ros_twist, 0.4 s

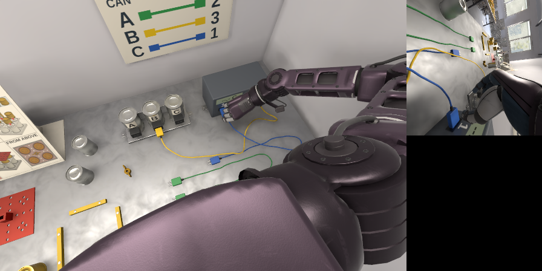R 380 -266 107, 50 13 -86, -29 96 -2, 26, tips 12 12 104, 12 66 105, 5 36 62, -9 34 55, -18 33 50. Base. Head -26 65. Camera 105 -30 675, 38 -18 -91, -43 -90 0

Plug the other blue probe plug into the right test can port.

twist: {linear: {x: -0.076, y: 0.057, z: 0.027}, angular: {x: -0.04, y: 0.09, z: 0.68}}
gripper: {position: 0.026}
thumb: {thumb_x: 0.000, thumb_y: 0.000, thumb_z: 0.000}
index: {index_x: 0.000, index_y: 0.000, index_z: 0.000}
middle: {middle_x: 0.000, middle_y: 0.000, middle_z: 0.000}
ring: {ring_x: 0.000, ring_y: 0.000, ring_z: 0.000}
little: {little_x: 0.000, little_y: 0.000, little_z: 0.000}
cmd_vel: {linear: {x: 0.000, y: 0.000}, angular: {z: 0.000}}
head: {pan: 0.00, tilt: 0.00}
